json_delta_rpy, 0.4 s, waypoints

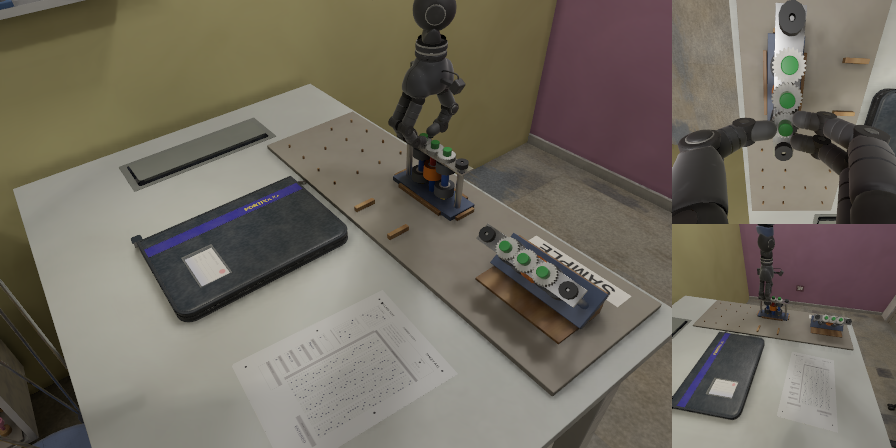R 704 -722 138, -2 2 -100, -76 65 3, 17, tips 0 -20 159, 15 19 161, -15 19 160. Base. Camera -230 -836 705, 72 25 -65, 27 -96 -7

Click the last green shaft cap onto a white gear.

{"arm": {"position": {"x": -0.1, "y": 0.0, "z": 0.5}, "rotation": {"roll": 0.0, "pitch": -0.1, "yaw": 0.0}, "grip": 0.04, "thumb": {"thumb_x": 0.0, "thumb_y": 5.0, "thumb_z": -0.1}, "index": {"index_x": 0.0, "index_y": -6.0, "index_z": 0.0}, "middle": {"middle_x": 0.0, "middle_y": -5.0, "middle_z": 0.0}}}
